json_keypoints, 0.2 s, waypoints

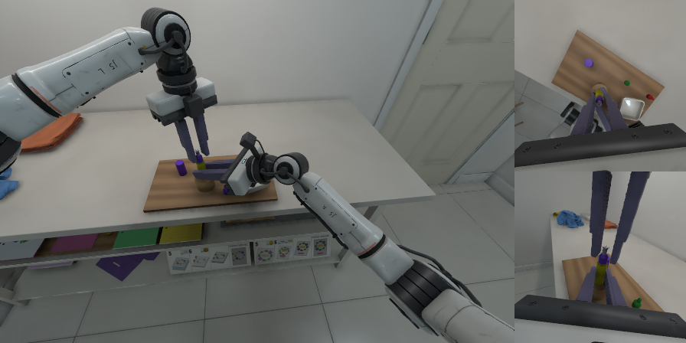R 550 165 74, 33 87 -37, 93 -36 0, 21. L 552 162 133, 0 -1 -100, 74 -67 0, 27. Camera 151 2 471, 71 2 -70, 3 -100 0
{"right": {"points": [511.0, 61.2, 119.4, 531.3, 172.5, 74.5, 569.3, 158.1, 74.3]}, "left": {"points": [551.7, 163.0, 253.2, 569.1, 146.5, 133.3, 534.3, 178.0, 133.1]}}

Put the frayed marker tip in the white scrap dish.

{"right": {"points": [510.7, 62.0, 119.2, 540.9, 169.3, 73.5, 559.6, 162.1, 73.4]}, "left": {"points": [551.2, 162.9, 252.8, 560.2, 140.4, 133.0, 542.6, 183.8, 132.6]}}
